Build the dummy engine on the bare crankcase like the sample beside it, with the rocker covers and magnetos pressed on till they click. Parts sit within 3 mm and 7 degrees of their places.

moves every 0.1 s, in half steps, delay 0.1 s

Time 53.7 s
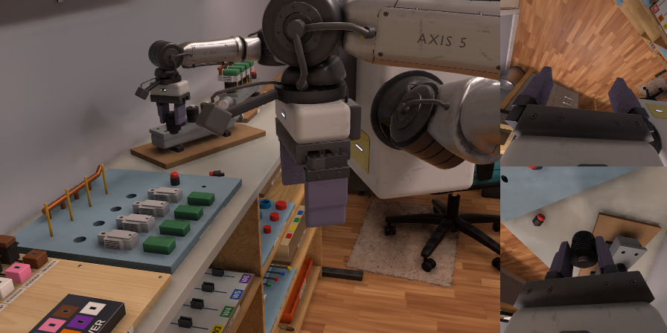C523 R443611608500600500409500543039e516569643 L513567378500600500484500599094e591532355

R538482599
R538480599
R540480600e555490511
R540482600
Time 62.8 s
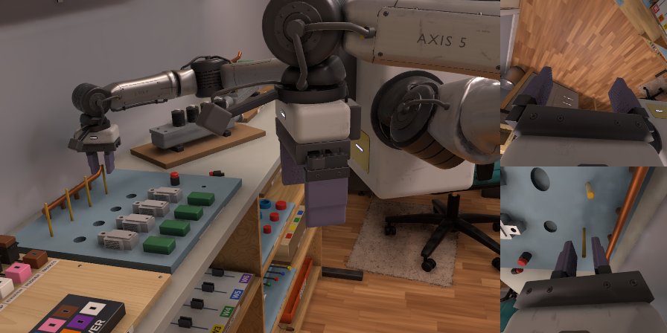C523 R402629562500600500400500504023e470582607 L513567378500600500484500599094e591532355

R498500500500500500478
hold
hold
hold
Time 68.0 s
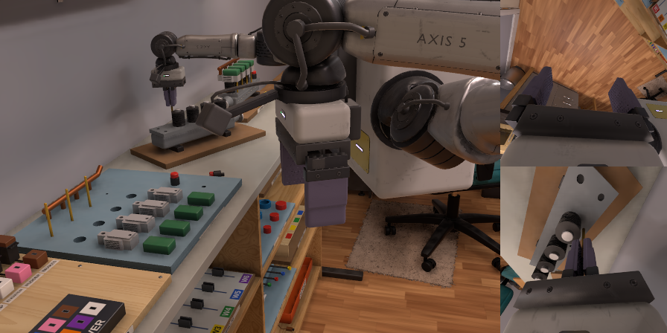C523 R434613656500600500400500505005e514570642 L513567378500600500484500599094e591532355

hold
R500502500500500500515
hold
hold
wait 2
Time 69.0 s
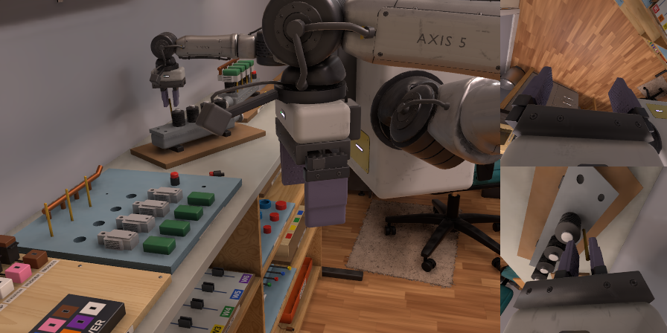C523 R433613656500600500400500504020e514570642 L513567378500600500484500599094e591532355

R500480500
R500466498500500500510
R499454496
R491462477
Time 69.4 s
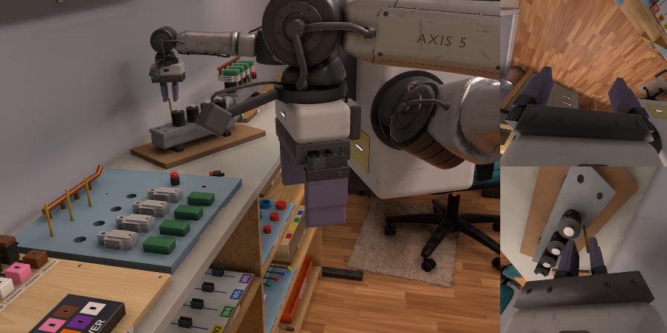C523 R434608656500600500400500505020e514569642 L513567378500600500484500599094e591532355

R479486443
R472508416500500500490e481500494
R469514405e475502491
R468514403e467504488
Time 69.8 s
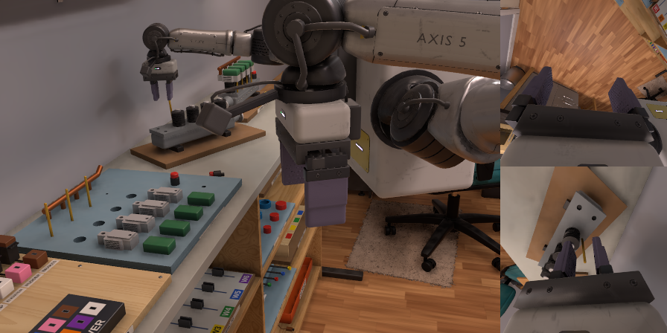C523 R429605642500600500400500505030e511569641 L513567378500600500484500599094e591532355

R466514403500500500510
R466514403
R468516403500500500506
R468514403
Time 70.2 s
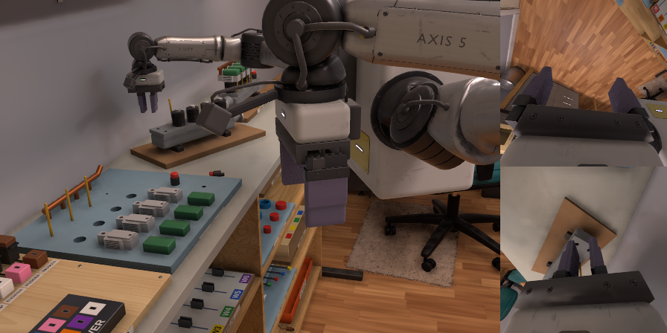C523 R422608621500600500400500505020e503571637 L513567378500600500484500599094e591533355

R468514401
R466514401
R466514403
R468514403
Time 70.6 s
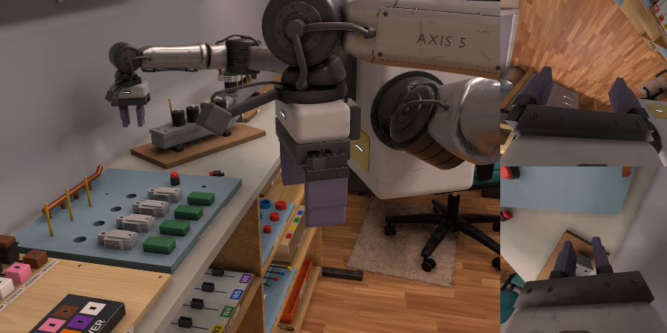C523 R415611599500600500400500505030e492573630 L513567378500600500484500599094e591532355

R468514403
R468514403e446506449
R468514403e446504445
R466514403e449506441
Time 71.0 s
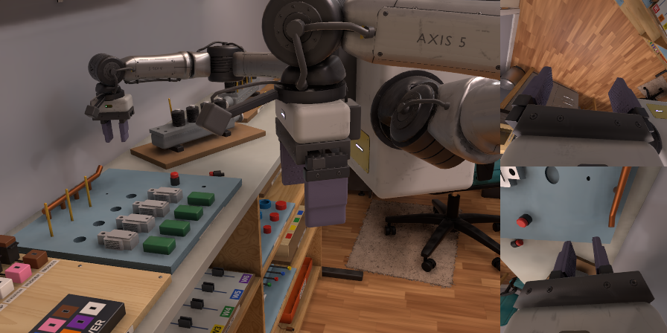C523 R408614578500600500400500505030e479575620 L513567378500600500484500599094e591532355

R466514403
R469512407
R472512416
R475510428
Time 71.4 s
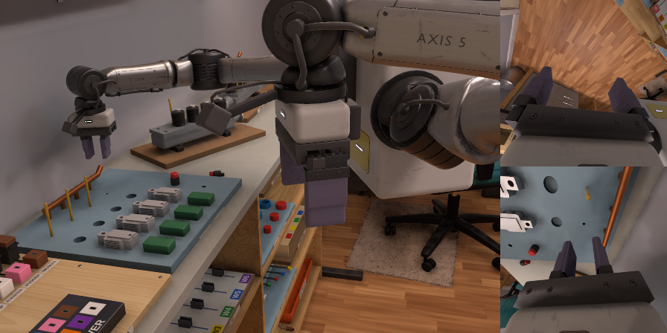C523 R401618557500600500400500505030e468577605 L513567378500600500484500599094e591532355

R479508441
R485506458
R491506473
R496504483
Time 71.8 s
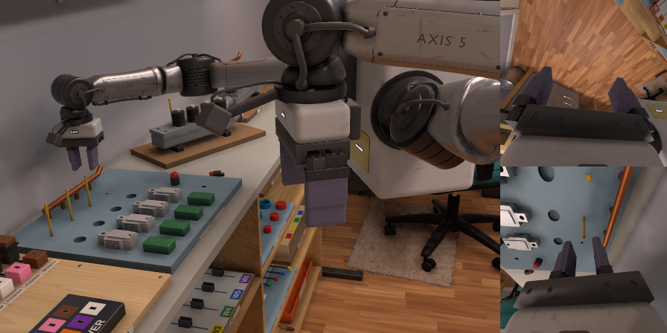C523 R397619545500600500400500505030e462578595 L513567378500600500484500599094e591532355

hold
hold
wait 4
R500500500500502500500
hold
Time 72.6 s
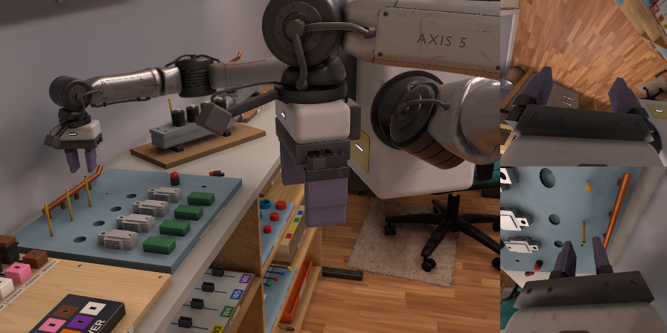C523 R396620544500600500400500505030e461578593 L513567378500600500484500599094e591532355

hold
R498510500500498500492
R498522500
R500534500
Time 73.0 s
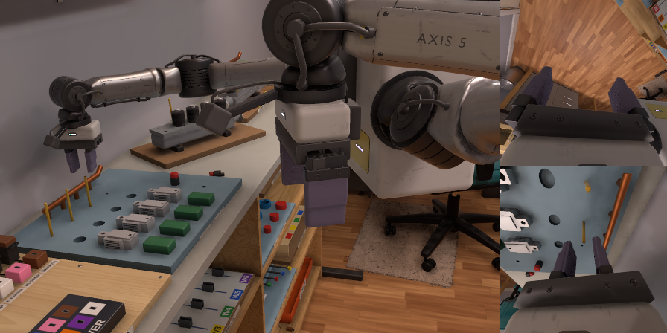C523 R396620544500600500400500505030e461579593 L513567378500600500484500599094e591532355

R500538500
R500532502
R500520500
R500508500
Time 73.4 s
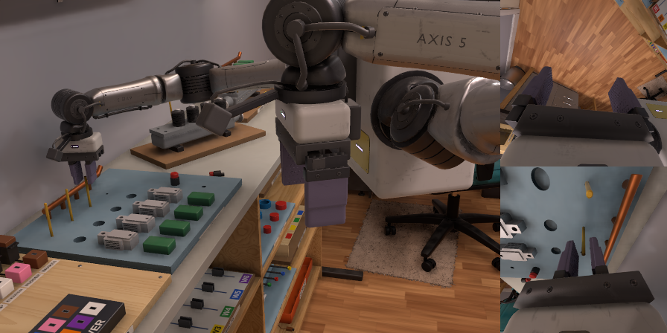C523 R396628544500600500400500505022e462582592 L513567378500600500484500599094e591532355

hold
R500500500500500500478
hold
hold
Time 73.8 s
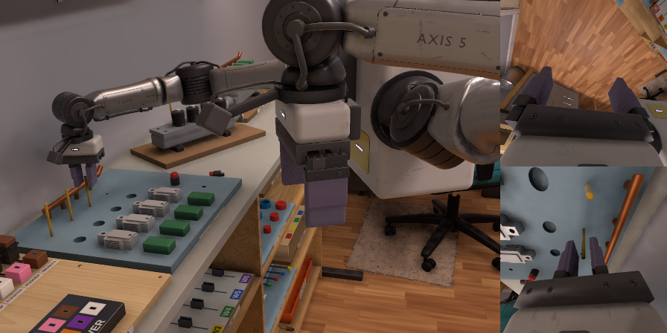C523 R396629544500600500400500505022e462582592 L513567378500600500484500599094e591532355

hold
hold
hold
R500498500
R500488500
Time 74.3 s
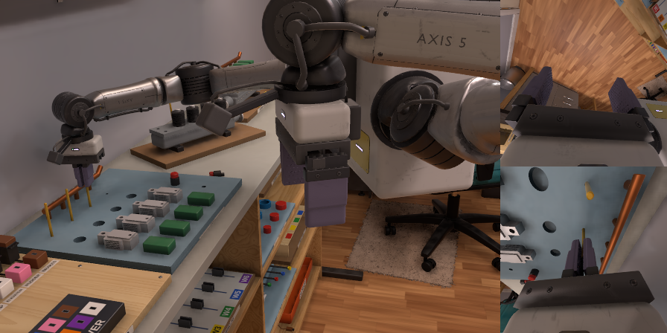C523 R396629544500600500400500505005e462582592 L513567378500600500484500599094e591532355

R500474500
R500456500
R502440500
R512428503
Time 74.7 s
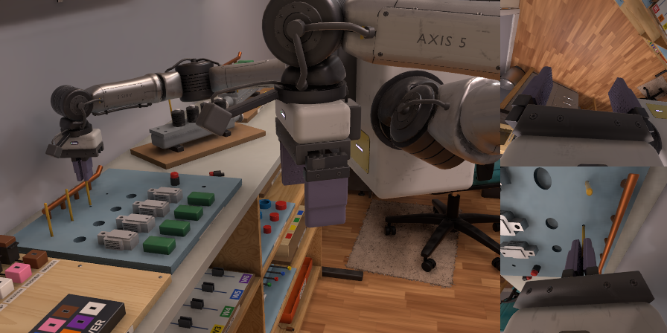C523 R396623544500600500400500505005e462580593 L513567378500600500484500599094e591532355

R528422505
R559438509
R587460511
R603474515
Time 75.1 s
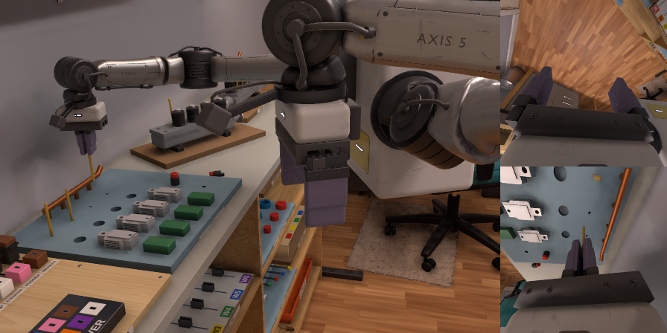C523 R403608545500600500400499505005e464574599 L513567378500600500484500599094e591532355

R605478515
R603484515
R605488515
R605488517
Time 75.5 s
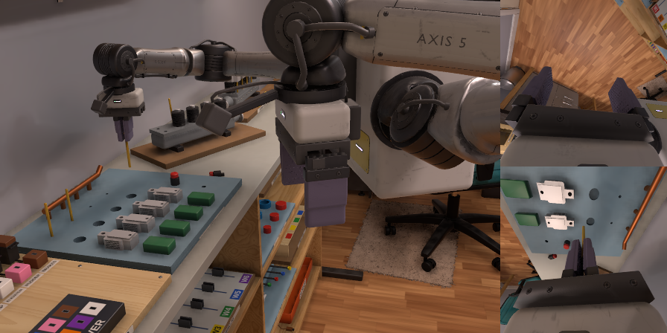C523 R428602549499600500400499505005e476573616 L513567378500600500484500599094e591532355

R604488523e553488557
R596486536
R588484553
R572482571
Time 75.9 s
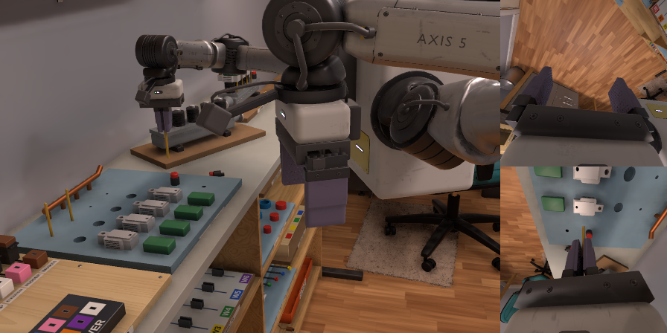C523 R447600554499600500400499505005e485571625 L513567378500600500484500599094e591533355

R556480586
R547480595
R542478596
R538478597
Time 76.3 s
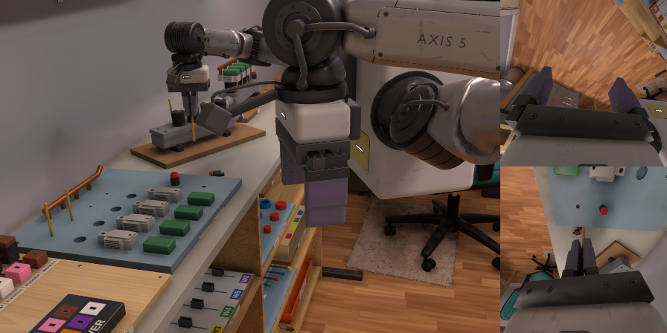C523 R461595572500600500400500505005e505568638 L513567378500600500484500599094e591533355

R536478597
R538480596
R538478596
R536478597
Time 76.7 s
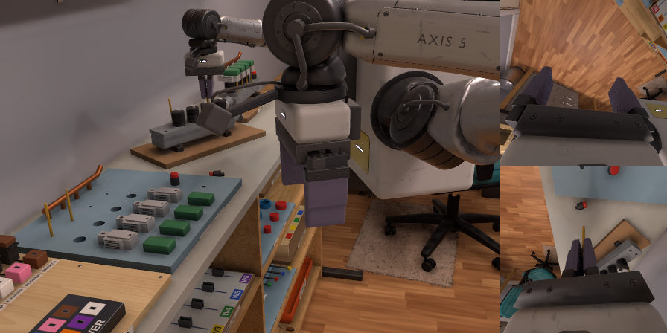C523 R469590593500600500400500505005e528565646 L513567378500600500484500599094e591533355

R534478597e586496507
R522480599e566502502
R501480601
R478482598
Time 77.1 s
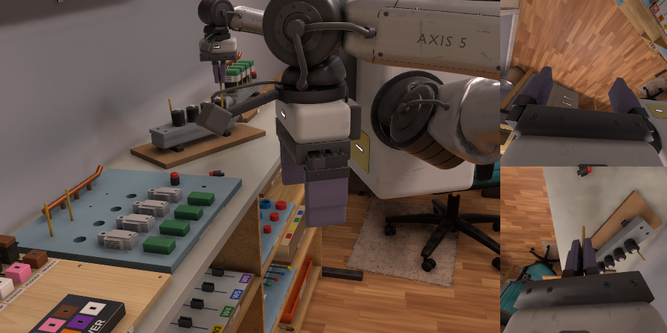C523 R476586615500600500400500505005e547564648 L513567378500600500484500599094e591533355

R458484594
R443488588
R433490584
R431490582
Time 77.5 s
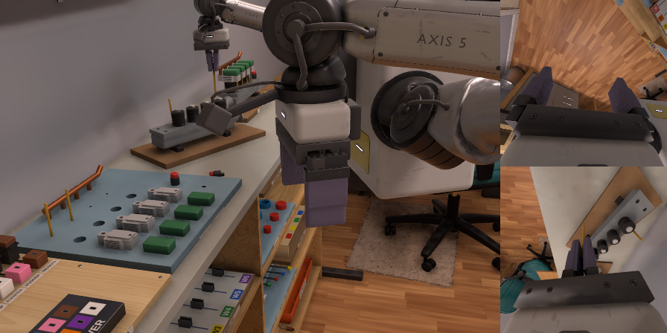C523 R468582636500600500400500505005e544563648 L513567378500600500484500599094e591533355

R431492582
R429496582
R432504578
R439530567
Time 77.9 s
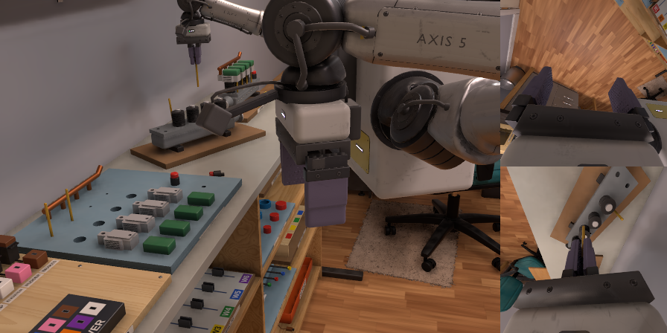C523 R454580654500600499400500505005e529564646 L513567378500600500484500599094e591533355

R451558552
R472578529
R489584509
R496576500
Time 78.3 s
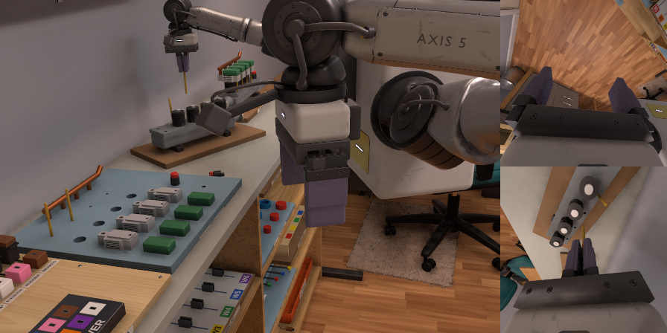C523 R444591666500600500400500505005e520566644 L513567378500600500484500599094e591533355

R496560498
R498540498
R500526498
R500512500
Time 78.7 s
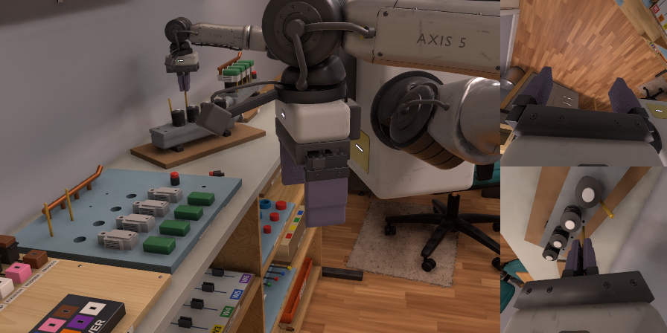C523 R444604666500600500400500505005e522567645 L513567378500600500484500599094e591533355

hold
hold
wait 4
R500502500
R500506500
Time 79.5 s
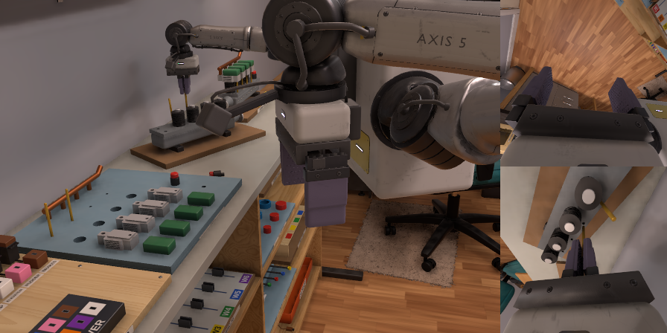C523 R444606666500600500400500505005e523567645 L513567378500600500484500599094e591533355

R500510498
R500512498
R500510500
R500510500
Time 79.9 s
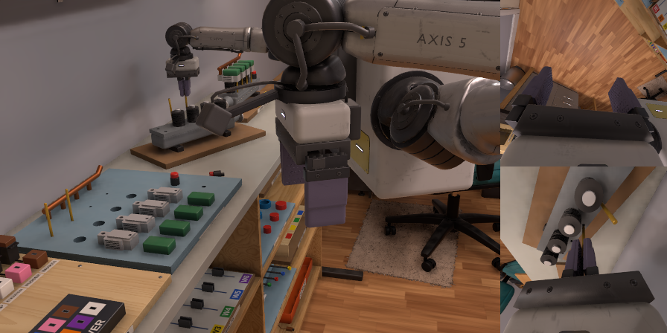C523 R444608666500600500400500505005e523567645 L513567378500600500484500599094e591533355

R500510500
R500510500
R500510500
R500512500
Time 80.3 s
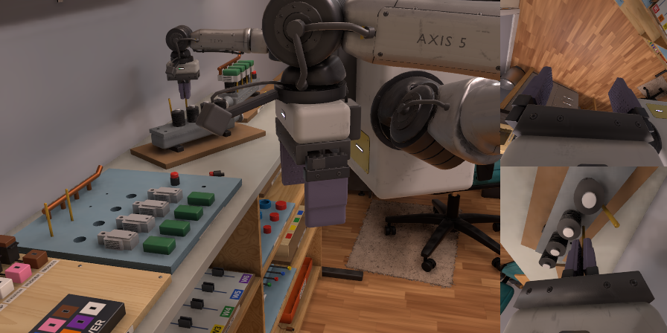C523 R444610666500600500400500505005e523568645 L513567378500600500484500599094e591533355

R500512500
R500510500
R500506500
hold
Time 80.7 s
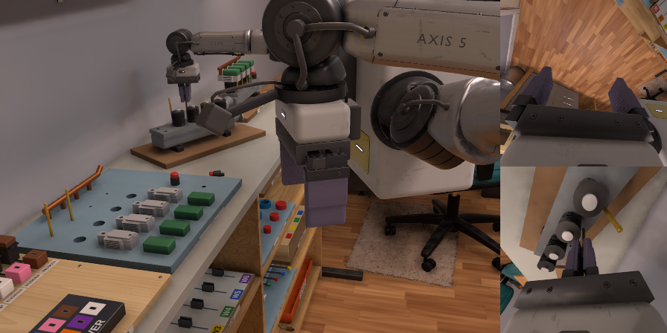C523 R444612666500600500400500505005e523568645 L513567378500600500484500599094e591533355

hold
R500502500500500500515
hold
hold
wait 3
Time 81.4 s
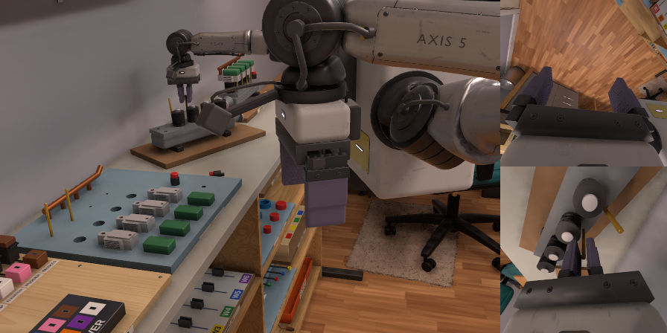C523 R444613666500600500400500505017e523568645 L513567378500600500484500599094e591533355

hold
hold
R500492500
R500480500
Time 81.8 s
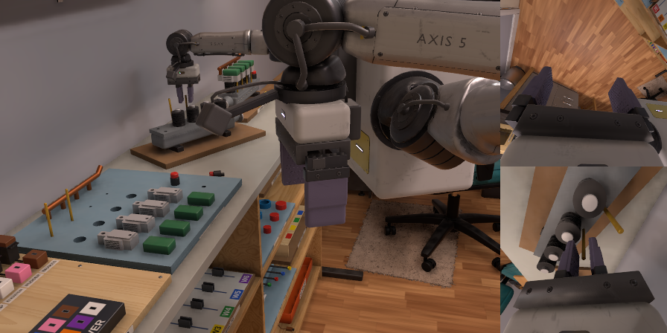C523 R444613666500600500400500505020e523568645 L513567378500600500484500599094e591533355

R498466498500500500510
R497452494
R488458470
R476482436
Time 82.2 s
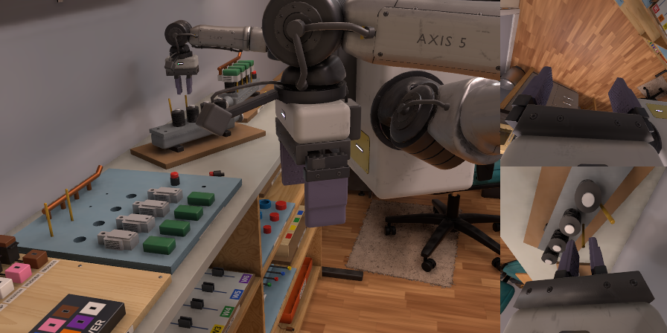C523 R443604664500600500400500505020e522567645 L513567378500600500484500599094e591533355

R465500411
R462506401
R462508401e467504490
R462512401e461504487 Le500496500
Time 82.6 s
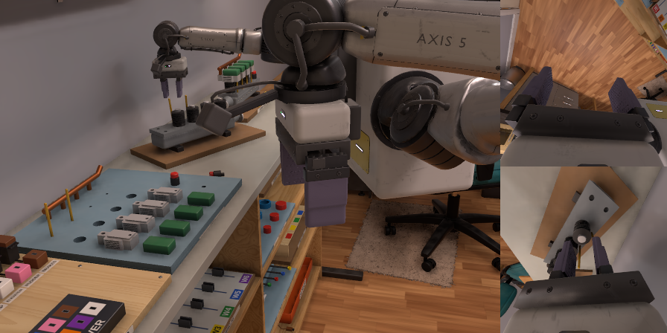C523 R436604645500600501400500505030e518569643 L513567378500600500484500599094e591533355

R460514400e456510484
R460512400e450514480
R460512398e448510477
R460514398
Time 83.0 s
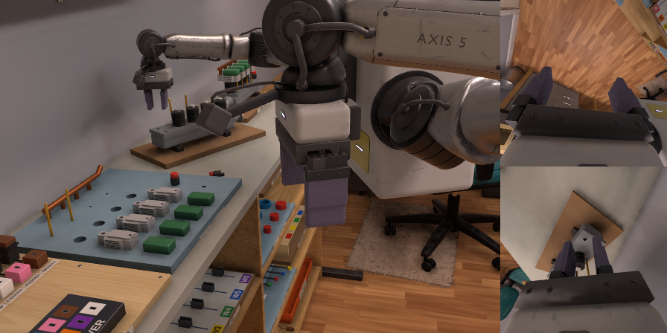C523 R427607623500600501400500505030e508571640 L513567378500600500484500599094e591532355

R462512401
R462512401
R460514400
R460514400
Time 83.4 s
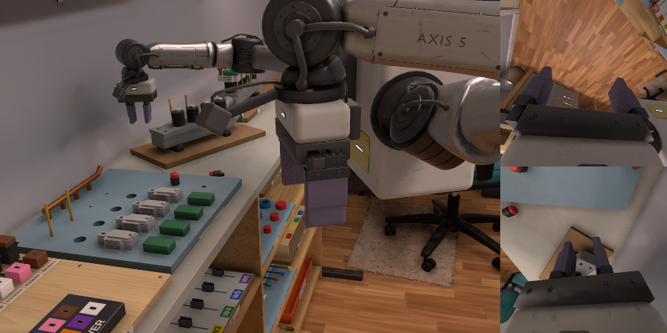C523 R419610600500600500400500505030e495573633 L513567378500600500484500599094e591532355

R462512401
R462512401
R460514400
R460514400
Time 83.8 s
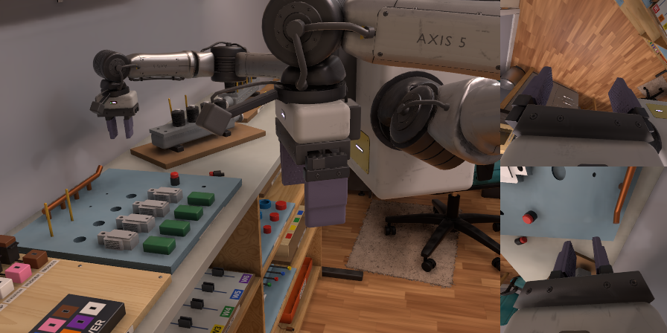C523 R411613578500600500400500505030e482576622 L513567378500600500484500599094e591532355

R462512401
R462512401
R460514400
R460514400
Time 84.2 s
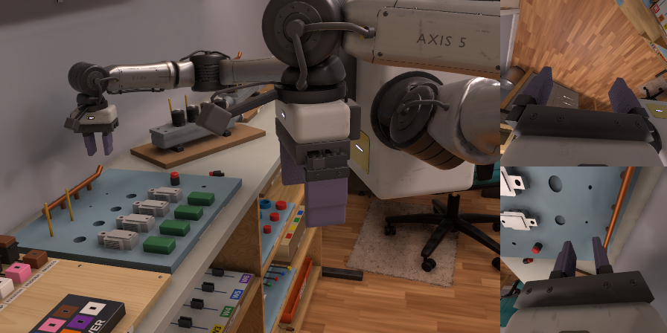C523 R402615556501600500400500505030e469579606 L513567378500600500484500599094e591532355

R464512403
R467512411500500502500
R469510424
R476508436
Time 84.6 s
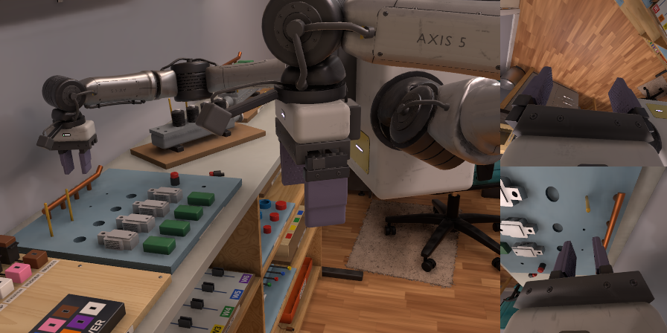C523 R394618536500600500400500505030e459580587 L513567378500600500484500599094e591532355

R482506453
R488504470
R494502483
hold
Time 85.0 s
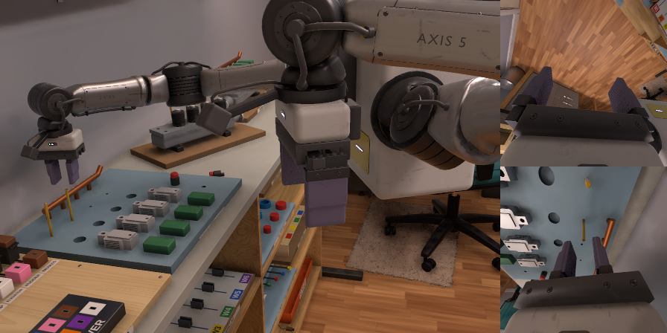C523 R391619526500600500400500505030e456579576 L513567378500600500484500599094e591532355

hold
hold
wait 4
R500510500500500500492
R500524500
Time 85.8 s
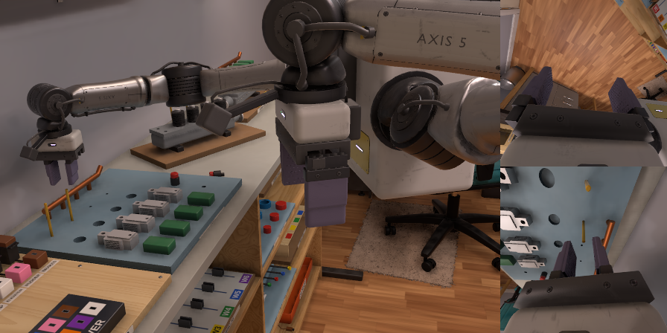C523 R391620526500600500400500505030e456580575 L513567378500600500484500599094e591532355

R500534500
R500536500
R500532500
R500522500
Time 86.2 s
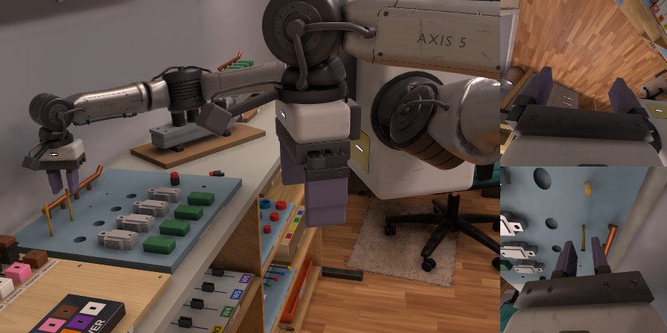C523 R391626526500600500400500505022e456583575 L513567378500600500484500599094e591532355

R498510500
hold
hold
R502500500500502500478
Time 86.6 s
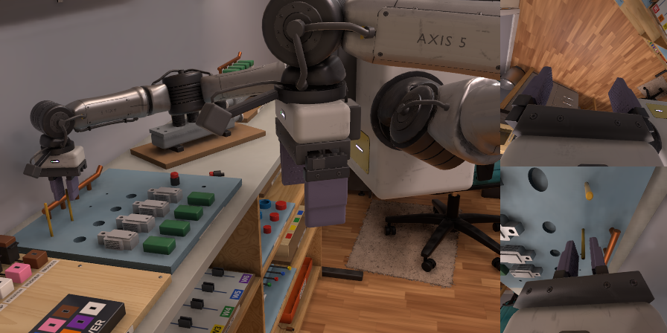C523 R390629526500600500400500505022e456584575 L513567378500600500484500599094e591532355

hold
hold
hold
hold
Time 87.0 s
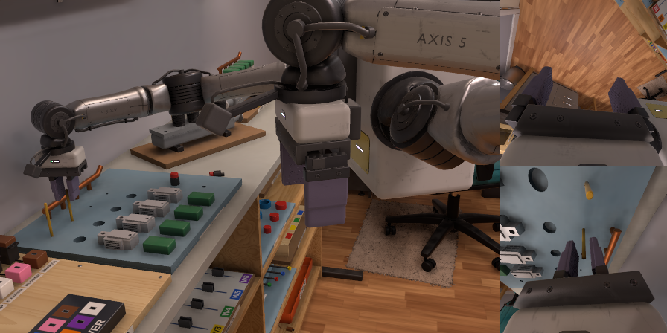C523 R391629526500600500400500506019e456584575 L513567378500600500484500599094e591532355

hold
hold
hold
R500498500
R500488500
